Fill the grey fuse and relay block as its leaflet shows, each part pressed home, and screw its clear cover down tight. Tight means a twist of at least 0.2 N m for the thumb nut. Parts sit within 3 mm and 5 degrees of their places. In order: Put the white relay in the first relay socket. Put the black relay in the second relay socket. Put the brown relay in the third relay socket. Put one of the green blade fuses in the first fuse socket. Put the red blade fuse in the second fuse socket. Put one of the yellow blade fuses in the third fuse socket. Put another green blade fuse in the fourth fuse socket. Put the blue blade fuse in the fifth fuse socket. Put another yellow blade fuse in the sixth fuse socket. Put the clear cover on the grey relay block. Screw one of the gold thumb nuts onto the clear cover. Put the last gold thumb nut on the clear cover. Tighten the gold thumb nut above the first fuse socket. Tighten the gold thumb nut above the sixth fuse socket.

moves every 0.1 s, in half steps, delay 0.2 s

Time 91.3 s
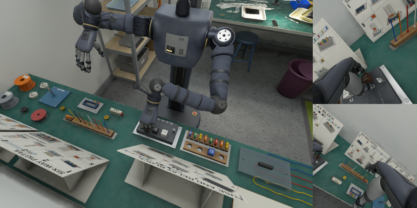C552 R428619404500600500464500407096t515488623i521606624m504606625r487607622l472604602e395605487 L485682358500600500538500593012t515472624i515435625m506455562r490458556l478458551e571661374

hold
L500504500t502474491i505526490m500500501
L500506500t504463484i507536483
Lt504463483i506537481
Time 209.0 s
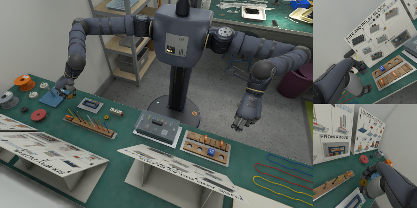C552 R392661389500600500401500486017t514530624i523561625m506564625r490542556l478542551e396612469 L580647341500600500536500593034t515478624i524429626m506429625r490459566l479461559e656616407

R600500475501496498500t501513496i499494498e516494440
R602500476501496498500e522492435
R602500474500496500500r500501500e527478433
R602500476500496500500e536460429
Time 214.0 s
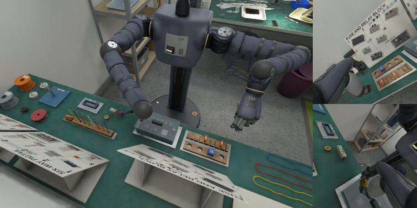C552 R478676368500600500486500599021t515529624i524564626m507567625r490543556l478542551e448608408 L580647342500600500536500593034t515478624i524429626m506429625r490459566l479461559e656616407

R502500501500496500500t500495500i499508499m500506500r500498503l501498502
R500500508t500496500i499508499m500503500r500499503l500499502
R496498515t500497500i500504500r500498506l501498506
R481498516500490500500r500500504l500499503
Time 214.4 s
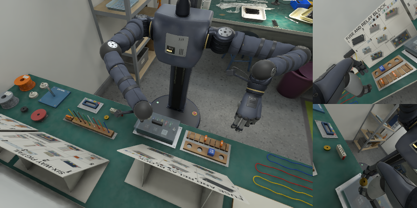C552 R479677368500600500485500599031t515525624i524569625m506571625r490542558l478541552e448608408 L580647341500600500536500593034t515478624i524429626m506429625r490459566l479461559e656616407

R471498517500482500500r500500503l501498503
R471500521500478500500i500499500r500500502l501499503
R478500527500476500500r500500502
R492500531500476500500t501507500r500500502
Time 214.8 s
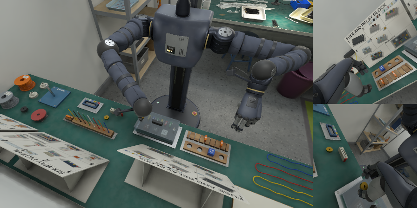C552 R475676371500600500476500597040t514517625i524572626m506571625r490541562l479539556e443606410 L580647341500600500536500593034t515478624i524429626m506429625r490459566l479461559e656616407

R506500531500476500500t499509499r500500502e495484505
R521500522502476501500t496509499l500501501e509486498
R530500510502476501500t492506499r500499501
R531500494500476500500t491500500r500499501
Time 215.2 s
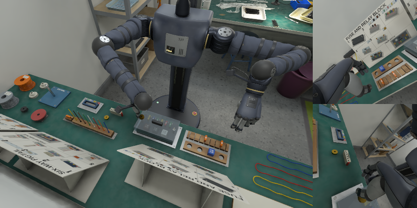C552 R473676377500600499458500591030t521526624i524572625m506571625r490541565l479539559e441603412 L580647341500600500536500593034t515478624i524429626m506429625r490459566l479461559e656616407

R526502480501476498500t493495501
R515502469501476498500t495492501
R501502465500476500500t499490502
R486502467499478502500t502490502
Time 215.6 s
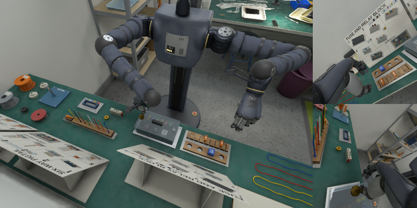C552 R478676375500600500444500583026t511531623i524572625m506571625r490540566l479539560e446603409 L580647342500600500536500593034t515478624i524429626m506429625r490459566l479461559e656616407

R474502472499478502500t505492501
R467500483500476500500t507496501
R464500496500478500500t508500500
R468500512500478500500t506504500
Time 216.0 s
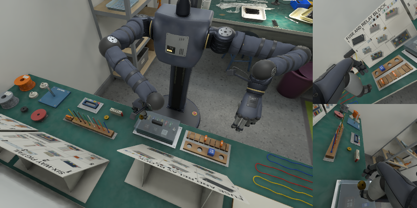C552 R475676369500600500430500572040t509517625i524571625m506571625r490540566l479539560e447602409 L580647341500600500536500593034t515478624i524429626m506429625r490459566l479461559e656616407

R478500521500476500500t503507500
R491500527500476500500t501509499
R505500528500478500500t497510499
R518500524500476500500t493508499
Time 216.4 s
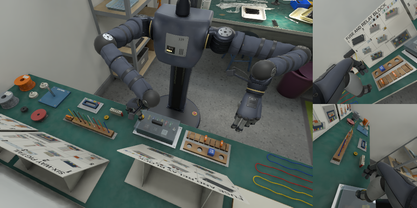C552 R469676371500600500419500559041t521516625i524571625m506571625r490540566l479539560e441600412 L580647341500600500536500593034t515478624i524429626m506429625r490459566l479461559e656616407

R529500514502476501500
R535502499502476501500t489497500
R533502484500474500500t491492501
R524502471500474500500t494487502
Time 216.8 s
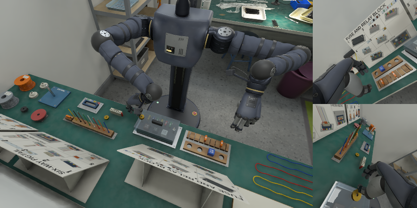C552 R473676375500600500410500543023t517534622i524571625m506571625r490540566l479539560e442598412 L580647342500600500536500593034t515478624i524429626m506429625r490459566l479461559e656616407

R510502463500476500500t499485502
R494502461500478500500t503488502
R482502466500478500500t506494501
R472502480498478499500t508499501
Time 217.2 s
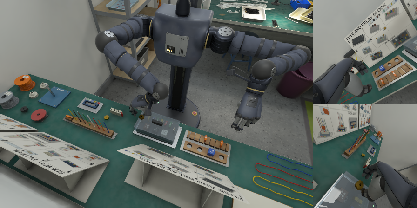C552 R476676369500600500404500527036t507520624i524571625m506571625r490540566l479539560e446598410 L580647342500600500536500593034t515478624i524429626m506429625r490459566l479461559e656616407

R469500494498478499500t506502501
R471498509500478500500t504506500
R478500519500476500500t501508500
R489500526500476500500t497510499
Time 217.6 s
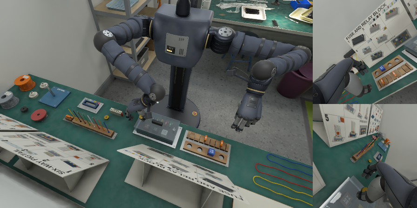C552 R471677365500600500401500511043t517514625i524571625m506571625r490540566l479539560e441597413 L580647341500600500536500593034t515478624i524429626m506429625r490459566l479461559e656616407

R502502532502476501500t493510499
R517502529502476501500t491506499e496486507
R530502520500474500500t489498500e508486500
R538502504500474500500t488493501
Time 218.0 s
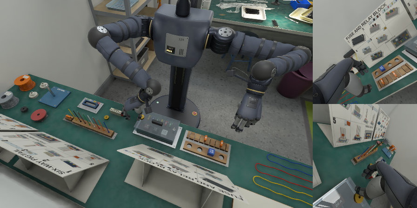C552 R468676369500600500400500494027t524530623i524571625m506571625r490540566l479539560e437594416 L580647341500600500536500593034t515478624i524429626m506429625r490459566l479461559e656616407

R538502490502476501500t491488502
R532504475502476501500t496485503
R520502464500476500500t501486502 L502502499
R504500464498476499500t507491502 L500500500
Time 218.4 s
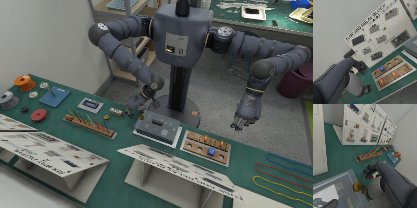C552 R474677370499600500403500476028t506528623i524571625m506571625r490540566l479539560e440593414 L580647342500600500536500593034t515478624i524429626m506429625r490459566l479461559e656616407

R488500468498478499500t509497501
R477500477500478500500t509503501e472510513
R470500488500478500500t508508500e458520518
R470502502500478500500t504512499e454512523
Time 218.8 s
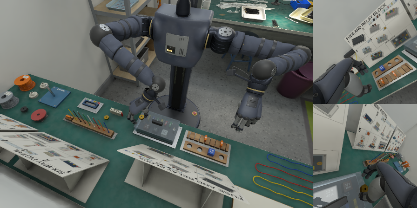C552 R475677363500600500409500459046t511511625i524571625m506571625r490540566l479539560e438594415 L580647342500600500536500593034t515478624i524429626m506429625r490459566l479461559e656616407

R475502516500478500500t499514499
R484502527500476500500t495512499
R495502534500476500500t489511499 L498498501
R510502532500476500500t486503500
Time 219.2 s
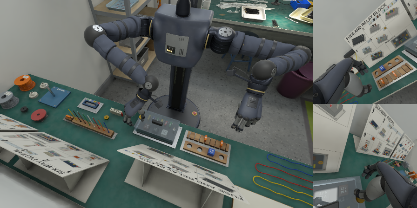C552 R471677362500600500417500444037t529520624i524571625m506571625r490540566l479539560e430595420 L580647341500600500536500593034t515478624i524429626m506429625r490459566l479461559e656616407

R528504526502476501500t487494501
R543504516502474501500t490489502 L504500501
R552504508501476498500t494486502
R536502504501486498500t500486502
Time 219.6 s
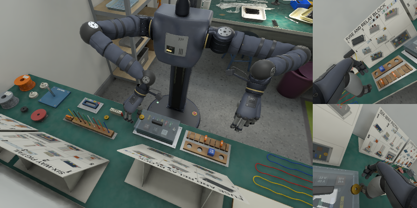C552 R472676368499600500427499431022t512535622i524571625m506571625r490540566l479539560e429593422 L579647341500600500537500593034t515478624i524429626m506429625r490459566l479461559e656616407

R516500500t504491501
Rt505498501
R498500501500500500500t505502500
hold
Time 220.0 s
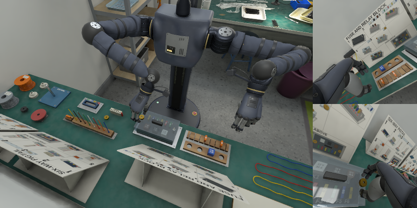C552 R479677368500600500434500425037t511519624i524571625m506571625r490540566l479539560e430594420 L580647341500600500536500593034t515478624i524429626m506429625r490459566l479461559e656616407

Rt502502500
hold
hold
R497500497
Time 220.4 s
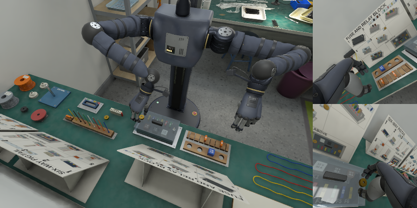C552 R478677368500600500434500425034t515522624i524571625m506571625r490540566l479539560e430593420 L580647341500600500536500593034t515478624i524429626m506429625r490459566l479461559e656616407

R496502491500498500500
R501502480500492500500
R506500471500484500500
R503500468500480500500
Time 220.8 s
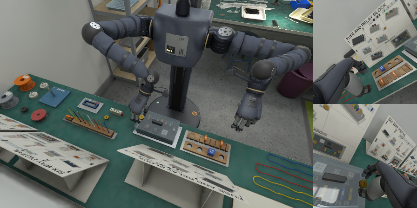C552 R479677365500600500437500422036t515521625i524571625m506571625r490540566l479539560e430594420 L580647341500600500536500593034t515478624i524429626m506429625r490459566l479461559e656616407

R494500469500480500500
R482500474498482499500t500505499
R475500485498480499500 L498500501
R471500498500480500500t497505499
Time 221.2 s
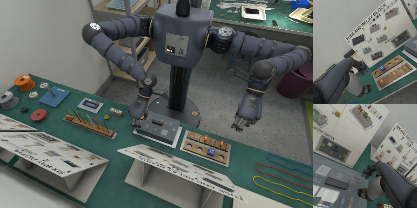C552 R478677359500600500448500415037t517520625i524571625m506571625r490540566l479539560e429595421 L580647341500600500536500593034t515478624i524429626m506429625r490459566l479461559e656616407

R472500511500480500500t494504500
R480502521500480500500t492500500
R490504530500480500500t492496501
R504504532500480500500t494492501
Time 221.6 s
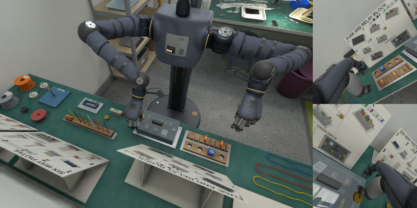C552 R473677360500600500461500408026t517530623i524571625m506571625r490540566l479539560e422594426 L580647341500600500536500593034t515478624i524429626m506429625r490459566l479461559e656616407

R518504532500480500500t497490502
R530502529500480500500t500489502
R536500526500480500500t503491501e506488500
R524500517t504496500e507490498
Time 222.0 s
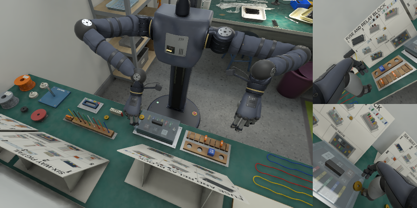C552 R476677366500600500475500403034t510522624i524571625m506571625r490540566l479539560e419594430 L580647342500600500536500593034t515478624i524429626m506429625r490459566l479461559e656616407

R509500506502496501500t504501500e502498499
Rt503503500
hold
hold
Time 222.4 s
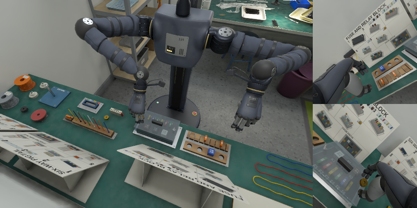C552 R479677368500600500481500402036t514520625i524571625m506571625r490540566l479539560e420593429 L580647342500600500536500593034t515478624i524429626m506429625r490459566l479461559e656616407

Rt500501500
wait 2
Rt500502500i500499500
Rt500506499i500497500m500498500r500500499l500500499
R499502502500494500500t500501500i500499500m500499500r500500499l500499500
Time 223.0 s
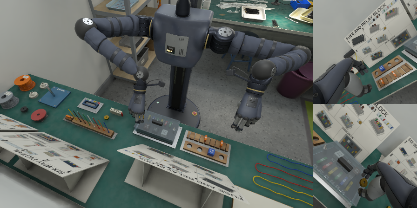C552 R479677368500600500480500402034t515522625i524571625m506571625r490540566l479539560e420593429 L580647342500600500536500593034t515478624i524429626m506429625r490459566l479461559e656616407

R499502502500462500500r500501500
R498500499500428500500r500500501
R498500501500414500500e476482537
R499502502500416500500t500502500i500498500m500499500l500501500e501458521
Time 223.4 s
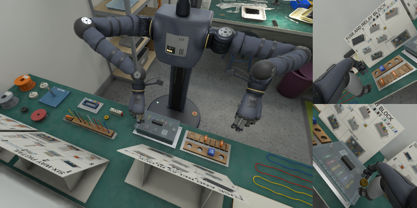C552 R479678368500600501516501401032t515524625i524570625m506570625r490540566l479538560e416593433 L580647342500600500536500593034t515478624i524429626m506429625r490459566l479461559e656616407

R502500499498444499500t500505500i500495500m500490500
R505500497t500505500
R504500499501500498500t500505500i500495500m500495500e496508501
R502500501501504498500t500501500i500495500m500501500e491516502
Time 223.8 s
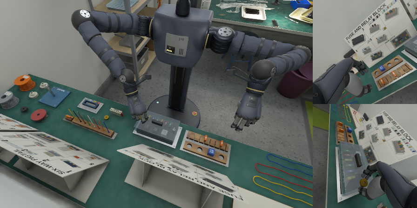C552 R479677368499600499547500412024t515526625i524566625m506564626r490540566l478539560e417587436 L580647341500600500536500593034t515478624i524429626m506429625r490459566l479461559e656616407

R499500502500504500500t501505499i500499500m500498499e489518503
R502500501500506500500t502519494i499493497m499489496r500500498l501500498e489520501
R502502501500532500500t504533487i498487495m499482492r500500497e482550499
R501500498500568500500t505539482i497483493m499479490l501500497e489564487
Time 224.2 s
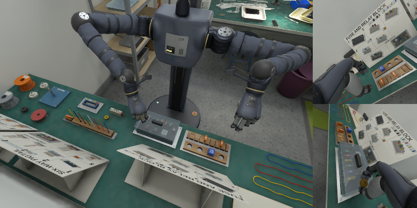C552 R479677368500600500544500410020t515528625i524562625m506564626r490540566l479539559e415591436 L580647342500600500536500593034t515478624i524429626m506429625r490459566l479461559e656616407

R499500496500590500500i498487494m499478489r500500497
R499500496498596499500i498486495m498477489r500500497l501500498
R499500496498596499500m498478489r500500497l500500498
R499498496500596500500t503533486i498489496m497480491r500500497l500500498e560504440
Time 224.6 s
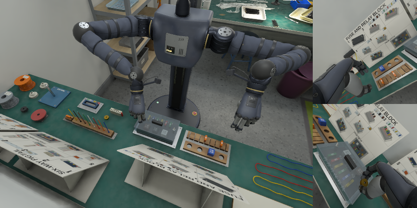C552 R479678368500600500486500401016t516530624i524559624m508563625r490540562l479539556e416600430 L580647342500600500536500593034t515478624i524429626m506429625r490459566l479461559e656616407

R499500498500596500500t503531487i498491496m494482492r500500497l500500498
R496500499501594502500t503525491i498494498m496485494l500501498e571500445
R496500501501594502500t501517495i499498500m500489496r500501497l500501498
R496500501500594500500t499513496i499499500l500501498
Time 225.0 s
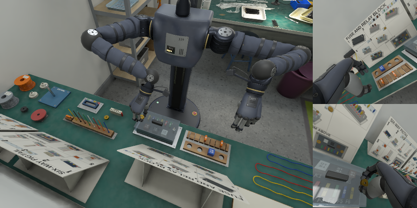C552 R479678367501600500424500435016t516530624i524559624m506563625r490540559l479540553e430601418 L580647341500600500536500593034t515478624i524429626m506429625r490459566l479461559e656616407

R496500501500594500500t499515496i499498499r500501498l500501498e553520467
R495500503502594501500r500501498e553508471
R497500505502594501500t501519494i500497499m499487495l500501499e554488477
R498500506500594500500t504526491i499494498m499484493r499502499e544490483
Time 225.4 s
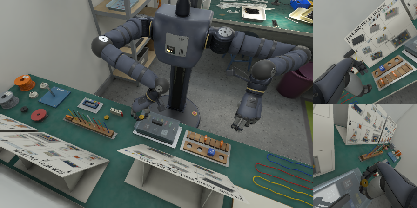C552 R478677367500600500400500500018t514528625i523559624m507564626r490541556l478541551e442604411 L580647341500600500536500593034t515478624i524429626m506429625r490459566l479461559e656616407

R498500508500594500500t506531488i499492497m499481491
R498500508501594498500t508530488m499481491e517518490
R500500508501594498500t509529489i498494497e507516496
R504500509501594498500t506527490i498496499e496520501
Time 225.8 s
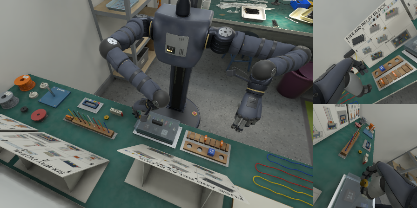C552 R477677367499600500424500565015t513530624i524557623m508564626r490543555l478542551e449605407 L580647341500600500536500593034t515478624i524429626m506429625r490459566l479461559e656616407

R506500510499566498500
R504500507500528500500
Rt509525491i499497499m498484493
Rt508523492i500498499m498485493
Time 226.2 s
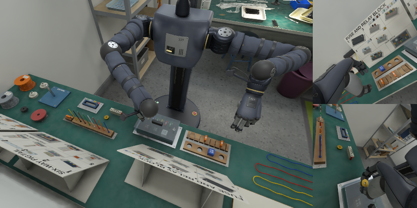C552 R477677368499600500463500593016t512529624i523557624m507563626r490543556l478542551e449608407 L580647341500600500536500593034t515478624i524429626m506429625r490459566l479461559e656616407

R505500505499500498500t507520493i500499499m498487494
Rt503509498i500499500m500494498
R503500505499502498500t499500500i499500500m501500500
R505500503501504498500t499499500i499501500m501502500
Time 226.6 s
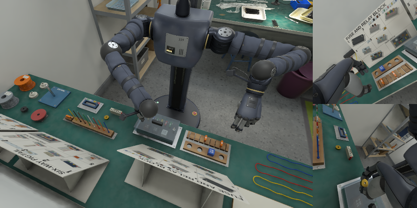C552 R477677368499600500463500593018t513528624i524558624m506563626r490543556l478542551e448608407 L580647341500600500536500593034t515478624i524429626m506429625r490459566l479461559e656616407

R506500502500504500500t499498500i499502500m500503500
R504502499498500499500t499498500i500503500m500504500
R504502499498494499500t500495499i500508500m500506499r500499502l500499501
R504500499499466498500t502497500i500509501r500498506l501498505
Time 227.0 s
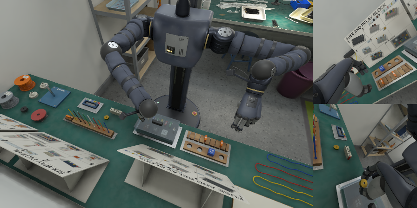C552 R478677368499600500466500594024t512525625i523562624m507567626r490543556l478542551e449608407 L580647341500600500536500593034t515478624i524429626m506429625r490459566l479461559e656616407

R502500499500432500500i500509501m499503500r500499504l500498504
R498500499500414500500i501503500m499500500r500498504l501498504
R498500499500410500500t501501500i501500500r500499505l501499504
R498500499500410500500
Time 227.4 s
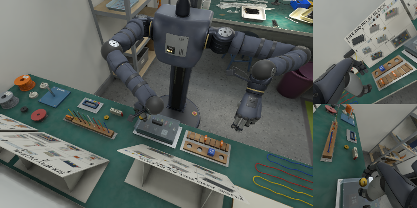C552 R478678368500600500424500565034t514522625i524571625m506571625r490540561l478539556e450605407 L580647341500600500536500593034t515478624i524429626m506429625r490459566l479461559e656616407

R500500500500410500500t501503500m500498500r500500504l500500503
R498498499499438502500t501506500i500492500m500490500
R495498497t500505500i500490500m500495500
R497500495500500500500t500505500i500495500m500495500
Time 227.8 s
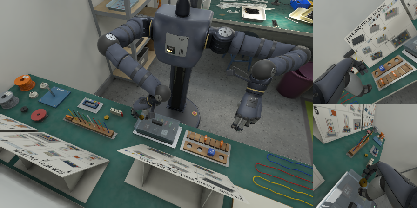C552 R478677368500600500402500518028t515525624i524569625m506568625r490540566l478539559e446600410 L580647342500600500536500593034t515478624i524429626m506429625r490459566l479461559e656616407

R497500497500506500500t500502500
R498500499500506500500t502516495i499495498m500492497r500501498l501501499
R499500502500506500500t503527490i498489496m499488494r500500497l501501497
R498500501500530500500t504531487i498487495m499486493r500500497
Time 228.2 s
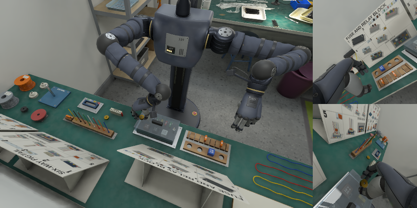C552 R478677368500600500402500520020t515527625i524562625m506563625r490540566l478539559e446600410 L580647341500600500536500593034t515478624i524429626m506429625r490459566l479461559e656616407

R495500503500564500500t504532486i498489495m499484492r500500497l501500498
R497500505500582500500t505536484i498488495m499482491r500500497l500500498
R496500507500586500500t508537483m499480491l500500498
R498498508501588498500t511537483m499479490r500500497l500500498e501522496
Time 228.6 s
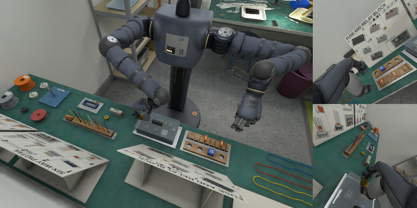C552 R478678367500600500417500555016t510530623i523557623m506564625r490540562l479540556e449604408 L580647341500600500536500593034t515478624i524429626m506429625r490459566l479461559e656616407

R498498508501588498500t514535484i497491497m500480490l500501498e494518500
R500498508500564500500t517533486i497494498m499480491r500501497l500501498
Rt521530488i498497499m499484493l500501498
Rt524526491i499501500m499485494r500501498l500501498
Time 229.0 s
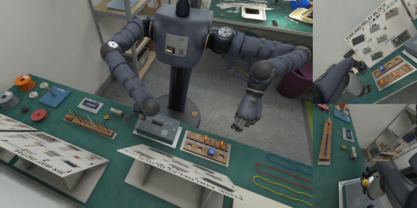C552 R477678368500600500461500592013t501531622i523553622m506564625r490541558l478541553e448608407 L580647341500600500536500593034t515478624i524429626m506429625r490459566l479461559e656616407

Rt525523493i499502501m499487495r500501498
Rt516520495i500502501m499489496r500501499
R506500510501504498500t495507498i500501500m500494498
R509498505501506498500t480488502i501499499m501502500r500499501l500500501
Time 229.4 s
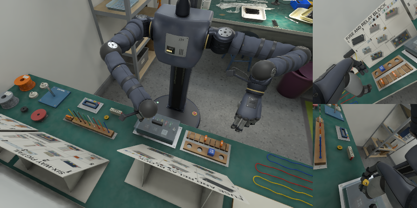C552 R476678368499600500462500593002t525542620i523555623m506563625r490542556l478542551e448608408 L580647341500600500536500593034t515478624i524429626m506429625r490459566l479461559e656616407

R512500501501506498500t480483503i500499499m501505501
R517500498501504498500t481483503i500501500m500507501 L504502499
R521500497t482482502i500503500m500506500
R525500499501496498500t486473503i501511501m500509500r500500502l501499502
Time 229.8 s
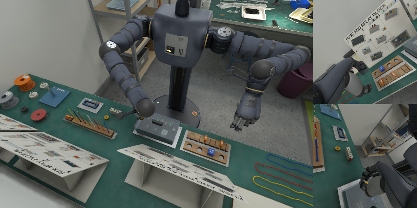C552 R475677369499600500467500594004t521543620i523557623m507567625r490541557l478542552e447608408 L579647342500600500537500593034t515478624i524429626m506429625r490459566l479461559e656616407

Rt484470503i501512502m500505500r500501504l500499503
R524500496t484466504i500511502r500500504l501498505
Rt483467503i500506501 L507502498
Rt498493501r500500502l501499504
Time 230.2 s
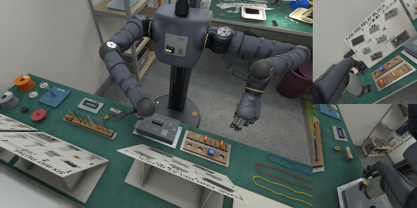C552 R478677368500600500465500594036t511519624i524568625m507573625r490541561l478540555e449609407 L580647342500600500536500593034t515478624i524429626m506429625r490459566l479461559e656616407

R495500503t506508501i500502500r500500502l500500502 L496498501
Rt508513501r500500502l500500502
R498498501t506510500r500500502 L496498499
R499480502r500500502
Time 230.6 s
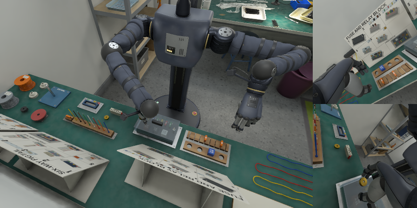C552 R478678368500600500465500594041t512517625i524572625m507573625r490541564l479539559e449609407 L580647342500600500536500593034t515478624i524429626m506429625r490459566l479461559e656616407

R498456501
R484454504498506499500e491454510 L499500502
R471470507498514499500e482462514
R473486507498524499500 L501500502
